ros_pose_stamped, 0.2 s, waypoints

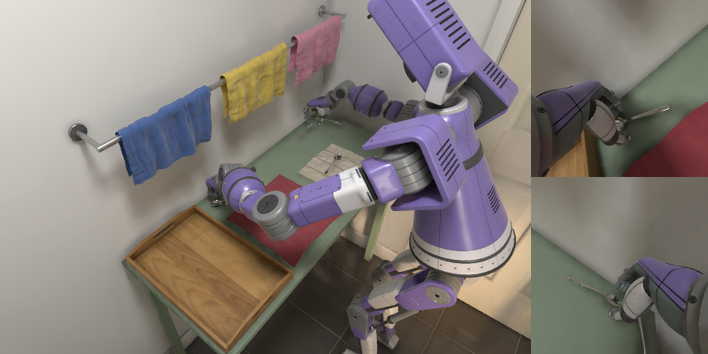R 623 -341 54, 10 0 -99, 99 4 10, 40, tips 15 19 124, 24 74 125, 6 74 125, -10 40 66. L 613 247 32, 0 0 -100, -99 14 0, 42, tips 15 -18 125, 24 -75 125, 6 -75 126, -10 -40 66. Base. Camera -116 832 972, 49 -55 -68, -76 -65 -2
right_pose: {position: {x: 0.6230, y: -0.3412, z: 0.0545}, orientation: {x: 0.690, y: 0.722, z: 0.037, w: 0.036}}
right_gripper: {position: 0.0398}
right_thumb: {thumb_x: 0.0148, thumb_y: 0.0193, thumb_z: 0.1239}
right_index: {index_x: 0.0240, index_y: 0.0741, index_z: 0.1255}
right_middle: {middle_x: 0.0060, middle_y: 0.0741, middle_z: 0.1251}
right_ring: {ring_x: -0.0100, ring_y: 0.0401, ring_z: 0.0661}
left_pose: {position: {x: 0.6132, y: 0.2474, z: 0.0319}, orientation: {x: -0.655, y: 0.756, z: 0.001, w: 0.000}}
left_gripper: {position: 0.0424}
left_thumb: {thumb_x: 0.0147, thumb_y: -0.0178, thumb_z: 0.1246}
left_index: {index_x: 0.0238, index_y: -0.0752, index_z: 0.1254}
left_middle: {middle_x: 0.0061, middle_y: -0.0753, middle_z: 0.1256}
left_ring: {ring_x: -0.0101, ring_y: -0.0400, ring_z: 0.0664}
base: {forward: 0.0000, left: 0.0000, turn_left: 0.000}

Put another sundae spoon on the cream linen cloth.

right_pose: {position: {x: 0.6409, y: -0.3470, z: 0.0385}, orientation: {x: 0.678, y: 0.734, z: 0.035, w: 0.030}}
right_gripper: {position: 0.0401}
right_thumb: {thumb_x: 0.0150, thumb_y: 0.0190, thumb_z: 0.1239}
right_index: {index_x: 0.0240, index_y: 0.0742, index_z: 0.1254}
right_middle: {middle_x: 0.0060, middle_y: 0.0742, middle_z: 0.1251}
right_ring: {ring_x: -0.0100, ring_y: 0.0401, ring_z: 0.0662}
left_pose: {position: {x: 0.6156, y: 0.2599, z: 0.0299}, orientation: {x: -0.656, y: 0.755, z: 0.000, w: 0.000}}
left_gripper: {position: 0.0419}
left_thumb: {thumb_x: 0.0149, thumb_y: -0.0179, thumb_z: 0.1238}
left_middle: {middle_x: 0.0060, middle_y: -0.0749, middle_z: 0.1256}
left_ring: {ring_x: -0.0101, ring_y: -0.0400, ring_z: 0.0665}
base: {forward: 0.0003, left: 0.0001, turn_left: 0.000}
